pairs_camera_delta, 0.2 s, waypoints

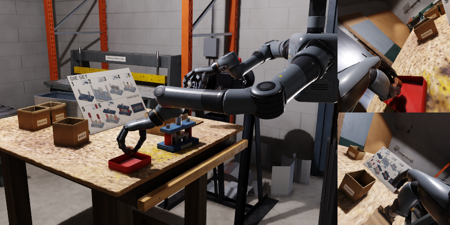R 122 -120 1711, -37 88 30, -87 -44 22, 63, tips 16 7 124, 27 86 125, 6 86 124, -13 40 67. L -141 127 1259, -27 94 23, 96 24 15, 23, tips 17 -26 123, 25 -65 125, 6 -65 125, -14 -59 121. Base. Camera 499, 0 -97 -24

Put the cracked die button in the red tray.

R: position x=+0 y=+0 z=+0 grip=-1 thumb thumb_x=+0 thumb_y=+0 thumb_z=+0 index index_x=+0 index_y=+0 index_z=+0 middle middle_x=+0 middle_y=+0 middle_z=+0 ring ring_x=+0 ring_y=+0 ring_z=+0 | L: position x=-2 y=+16 z=+4 rotation rx=-0.5 ry=+0.2 rz=-3.0 grip=-15 thumb thumb_x=+3 thumb_y=-22 thumb_z=-7 index index_x=-1 index_y=+13 index_z=-4 middle middle_x=+0 middle_y=+8 middle_z=-3 ring ring_x=+0 ring_y=+0 ring_z=+0 | base forward=+0 left=+0 turn_left=+0.0
